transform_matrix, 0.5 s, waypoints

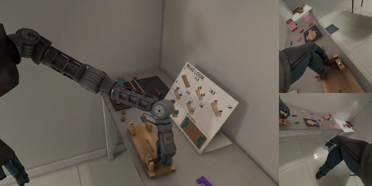R 433 -155 298, 0 0 -100, 100 0 0, 96, tips 15 -12 123, 24 105 124, 6 106 125, -10 40 66. L 698 293 71, -17 4 -98, -76 63 16, 16, tips 15 -29 124, 24 -61 125, 6 -61 126, -11 -43 56. Base. Camera 971 -333 866, -43 71 -56, 85 52 0
right matrix: -0.001 1.000 0.000 0.433 1.000 0.001 0.000 -0.155 0.000 0.000 -1.000 0.298; gripper: 0.096; thumb: 0.015 -0.012 0.123; index: 0.024 0.105 0.124; middle: 0.006 0.106 0.125; ring: -0.010 0.040 0.066
left matrix: -0.626 -0.762 -0.167 0.698 -0.777 0.628 0.044 0.293 0.071 0.157 -0.985 0.071; gripper: 0.016; thumb: 0.015 -0.029 0.124; index: 0.024 -0.061 0.125; middle: 0.006 -0.061 0.126; ring: -0.011 -0.043 0.056
base: 0.000 0.000 0.000

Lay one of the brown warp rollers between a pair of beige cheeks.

right matrix: -0.001 1.000 0.000 0.432 1.000 0.001 0.000 -0.155 0.000 0.000 -1.000 0.298; index: 0.023 0.106 0.124
left matrix: -0.627 -0.762 -0.165 0.698 -0.776 0.629 0.044 0.293 0.070 0.156 -0.985 0.059; gripper: 0.001; thumb: 0.016 -0.040 0.121; index: 0.023 -0.055 0.124; middle: 0.006 -0.057 0.124
